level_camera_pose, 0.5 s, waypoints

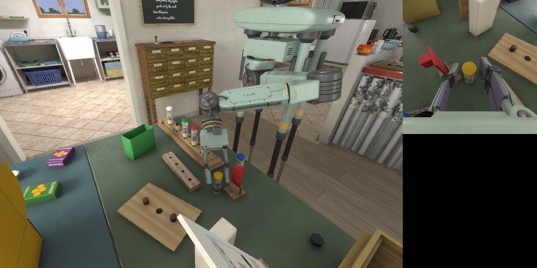R 55 413 412, 9 64 -76, -99 0 -11, 42. Camera 472, 1 53 85, 100 -1 0
R514603353509564424401500489042

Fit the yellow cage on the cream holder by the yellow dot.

R514604353509564424401500489020
